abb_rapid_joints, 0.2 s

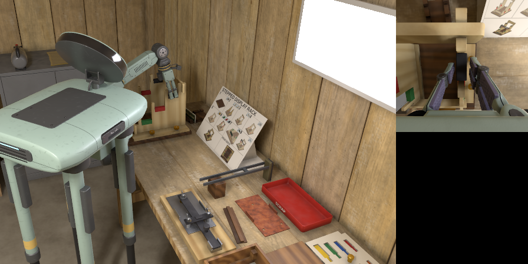R joints -48 103 65 78 80 101 6, 815 45 229, 20 -17 -97, -65 -76 0, 32. Torso joints 610. Base. Camera -869 -853 1051, 80 35 -48, 42 -91 4
MoveAbsJ [-48.2,102.7,65.3,77.6,80.0,101.5,5.8], vmax, fine, tool0;
g_MoveTo 32.5;
Set_torso [610.2];
Set_base [0.0,0.0,0.0];

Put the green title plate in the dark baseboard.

MoveAbsJ [-47.8,103.7,64.8,76.3,79.4,102.2,6.1], vmax, fine, tool0;
